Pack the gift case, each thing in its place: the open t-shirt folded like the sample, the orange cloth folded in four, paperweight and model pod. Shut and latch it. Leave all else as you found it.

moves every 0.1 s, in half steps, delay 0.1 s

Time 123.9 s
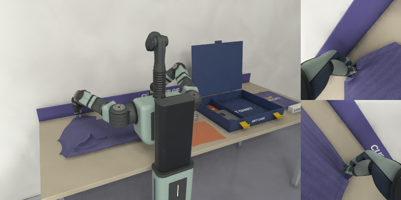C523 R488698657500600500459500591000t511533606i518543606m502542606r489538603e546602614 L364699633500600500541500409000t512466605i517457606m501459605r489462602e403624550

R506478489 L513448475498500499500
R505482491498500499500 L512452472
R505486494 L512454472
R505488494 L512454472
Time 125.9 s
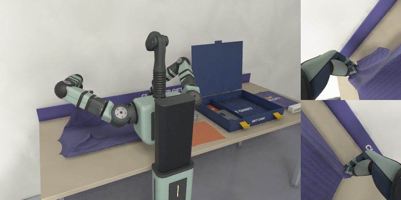C523 R492687648501600500459501591000t511533606i518542606m502542606r489538602e551592610 L378663600500600499541500409000t512466605i517457606m501459605r489462602e392598511

R503500499
hold
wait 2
R504498497
L502498501
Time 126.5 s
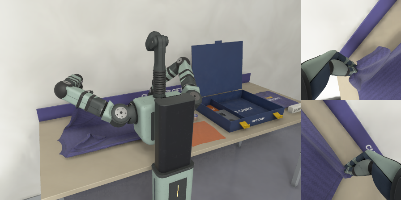C523 R492687648501600499459501591000t511533606i518543606m502542606r489538602e551592610 L378663600500600499541499409000t512466605i517457606m501459605r489462602e392598511

hold
hold
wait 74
B499500500
B490500500
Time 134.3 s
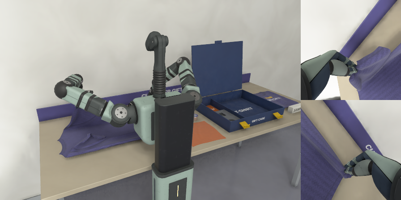C523 R492687648501600499459501591000t511533606i518543606m502542606r489538602e551592610 L378663600500600499541499409000t512466605i517456606m501459605r489462602e392598511

B476500500
B463500500
B461500500
B470500500
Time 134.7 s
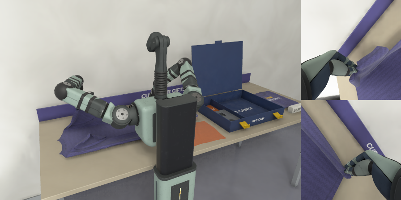C523 R496688641501600499459501591000t511533606i518543606m502542606r489538602e555591602 L381663593500600499541499409000t512466605i517456606m501459605r489462602e396598503

B486500500
L496510516
hold
hold
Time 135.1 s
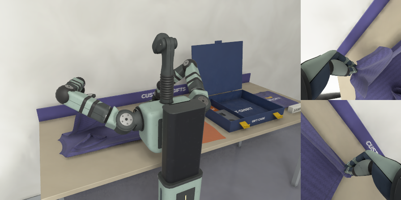C523 R500687632501600500459500591000t511533606i518543606m502542606r489538602e558592595 L385662585500600499541500409000t512466605i517456606m501459605r489462602e399598497

hold
hold
hold
hold
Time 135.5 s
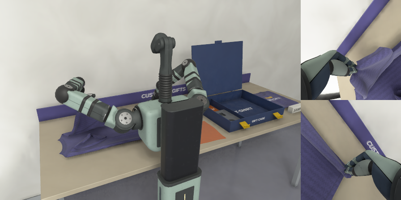C523 R499687633501600500459501591000t511533606i518543606m502542606r489538602e558592595 L385662585500600499541499409000t512466605i517456606m501459605r489462602e399598496

hold
hold
hold
L503498495
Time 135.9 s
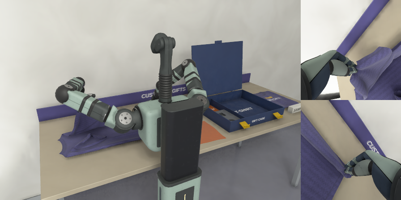C523 R499688633501600499459501591000t511533606i518543606m502542606r489538602e558592595 L385663586500600499541499409000t512466605i517456606m501459605r489462602e399598497

R503500499502500501500 L506502489502500501500
R503504499505500503500 L510508481
R504506497509500505500 L516516470504500502500
R505508496511500506500 L519522460505500503500
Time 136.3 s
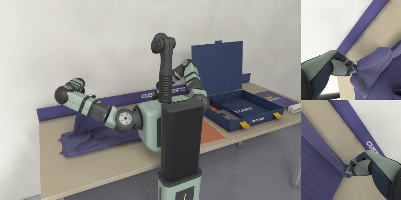C523 R499688633500600501459499591000t511533606i518543606m502543606r489538602e558592595 L386663584499600500541500409000t512466605i517456606m501459605r489462602e398599494

R505508494511500506500 L520524457508500502500
R505508494511500506500 L520526457506500501500
R505506496511500506500 L520528458505500503500
R504506497511500506500 L519530460505500503500
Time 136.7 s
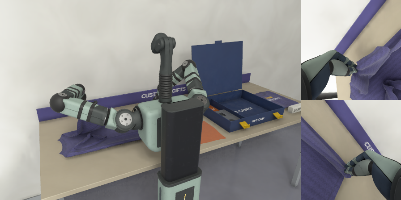C523 R500689633496600509459491591000t511533606i518543606m502543606r489538602e559593596 L389669576498600505541505409000t512466605i517456606m501459605r489462602e396605484

R504508497509500505500 L519528463505500503500
R504508497507500504500 L518530462505500503500
R504508497505500503500 L518530462505500503500
R504506497505500503500 L519532463505500503500
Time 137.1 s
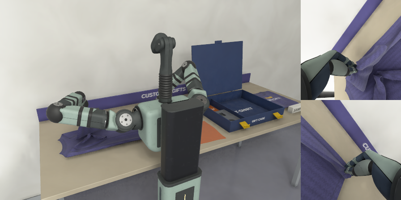C523 R500691633493599515460483590000t511533606i518543606m502543606r489538602e558595597 L393675568496600508541509409000t512466605i517456606m501459605r489462602e394613475

R504506497508500502500 L519534465505500503500
R503506499508500502500 L518536466505500503500
R503506499507500504500 L516536465505500503500
R504504497507500504500 L517536468505500503500
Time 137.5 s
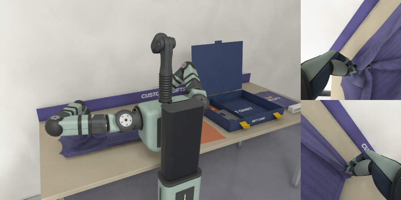C523 R500693633492598520460479589000t511533606i518543606m502543606r489538602e557596598 L396682561494599512541514410000t512466605i517456606m501459605r489462602e395625466

R504504497505500503500 L514530473504500502500
R503502499504500502500 L511522479504500502500
hold
R503500499 L505502496i498520490
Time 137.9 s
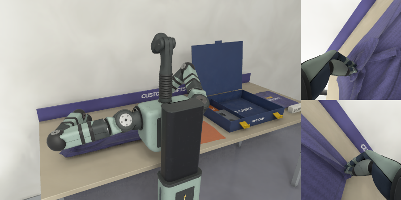C523 R500694633490597523460474588000t511533606i518543606m502543606r489538602e557598598 L398689555493599515541517410000t512466605i517456606m501459605r489462602e398638459

hold
hold
hold
hold
hold
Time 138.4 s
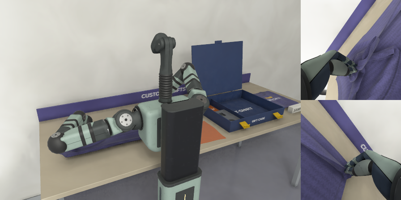C523 R500694633489597524460474588000t511533606i518543606m502543606r489538602e557598598 L399689555492598516541517410000t512465605i519457606m501459606r489462602e398639458

Li497519491
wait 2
Lt505468484m503510495
hold
R504498497t505530484i498482491m502492495r500502500 L502500496t505471486i498517492m503508496r500498501
R505500496496500498500t503513494i499499499m501503498r499509501 L503500495498500499500t503489494i499503498m501498498r500492501
R506500492492500498500t502489499i500515500m500518500r499521501 L505502491496500498500t501512500i500485501m500482501r499480501
R505500491490500497500t502481500i500521500m501521500r500524500 L506500492495500497500t501519500i500479499m500479500r500476500
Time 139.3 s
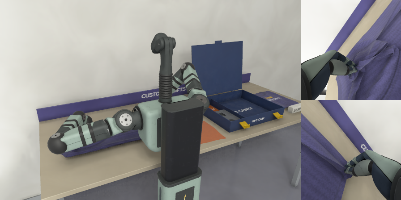C523 R500694632490597523460475588000t511533605i518543606m502544606r489541603e557598598 L399690555493599515541517410000t512464605i518456606m503457606r489459602e398639458

R505500491491500495500t502476500i500520499m502518500r500518499 L506502492t501526500i499479499m501483500
R505500491491500495500t500485500i500513499r501509499 L506500492496500498500t500517500i500488499m501489499
R505502491490500497500t500494499i500505499r501504499 L506502489495500497500t500507499m500495499r501495499
R505502491490500497500i500501500m500501500 L505502491i501500500
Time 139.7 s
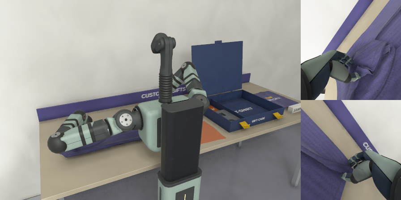C523 R501694630493598516460482590039t513513605i518565605m504565605r489564602e558596598 L400690553495599512541514410038t513486605i517434605m503437606r489436602e398639458

R505500491493500496500 L505502491496500498500i500501500
R505500491493500496500 L505502491495500497500
R504500493493500496500 L504500493
L505500496
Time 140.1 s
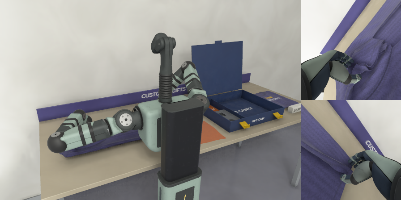C523 R502695628496599510459489591041t513513604i518566605m504566605r490566602e558596597 L400691551496600509541510409040t513487604i518434605m503434605r490434602e398638458

hold
hold
hold
R506500489497500501500 L505500491498500499500
R511500479 L509502482496500500500
